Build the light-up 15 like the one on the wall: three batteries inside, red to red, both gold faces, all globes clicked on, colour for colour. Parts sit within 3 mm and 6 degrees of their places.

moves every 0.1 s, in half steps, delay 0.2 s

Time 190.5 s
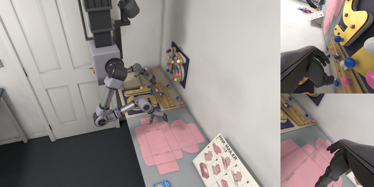C539 R530782508504599490593500538096t515488623i526605624m505606625r484606622l460602603e429747484 L532794653557576531448505585040t515481624i523426625m505426626r489460566l473462559e420756629

L513546518
L505524503
hold
hold
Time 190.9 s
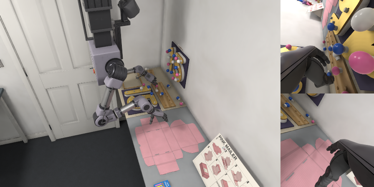C539 R530782508504599489593500538096t515488623i526605624m505606625r484606622l460602603e429747484 L534803659556576533444505583040t515481624i523426625m505426626r489460566l473462559e423756631

hold
L500500500
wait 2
L506508501505498505500
L512516502507498509500
L519528503507500507500
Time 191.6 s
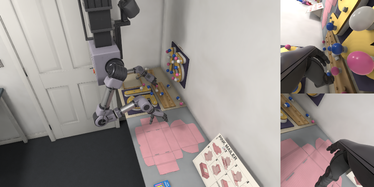C539 R530782508504599489593500538096t515488623i526605624m505606625r484606622l460602603e429747484 L534804659555576533444505583040t515481624i523426625m505426626r489460566l473462559e424756630

L519534507t500499501i500502500m500502500
L516530510t500496501i500505500m500506500
L511522507t500495500
L507512503t500494500i499505500m500506500
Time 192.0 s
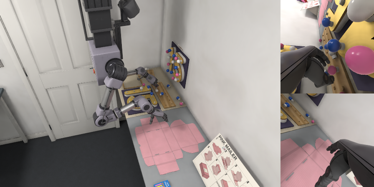C539 R530782508504599489593500538096t515488623i526605624m505606625r484606622l460602603e429747484 L538809660552577536444499583038t515480624i523427625m505427626r489460566l473462559e430756629

Lt500494500i499505500m500506500
Li499505500m500506500
Lt500498500i500501500m500500499
Lt501492498i500504499m500504498r500500499
